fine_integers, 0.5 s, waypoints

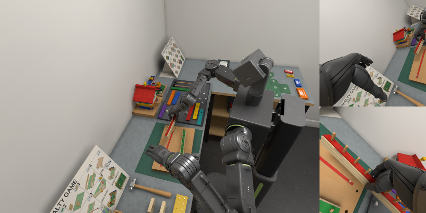R 483 -74 912, 0 0 -100, 98 19 0, 17, tips 15 27 105, 18 57 106, 3 56 107, -8 34 56, -18 32 50. L 331 401 1181, 32 -13 -94, -87 37 -34, 81, tips 13 10 103, 18 -89 104, 3 -90 105, -11 -90 102, -24 -88 86. Base. Camera 90 776 1845, 38 -65 -66, -89 -45 -7
48292,-7350,91165,-19965,-24233,4,1651,1476,2723,10520,1771,5702,10642,264,5565,10740,-841,3363,5589,-1757,3246,5025,33099,40150,118132,-16115,24307,-4289,8060,1266,1036,10330,1773,-8906,10424,333,-8956,10524,-1054,-9009,10211,-2367,-8789,8573,0,0,0

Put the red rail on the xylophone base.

46081,7839,89048,-19805,-24311,-42,228,1510,4701,9808,1749,4816,10417,317,4678,10408,-850,3379,5621,-1800,3287,4968,33085,40260,118074,-16106,24307,-4302,8060,1266,1035,10330,1773,-8906,10424,333,-8956,10524,-1054,-9009,10211,-2367,-8789,8573,-1,1,1
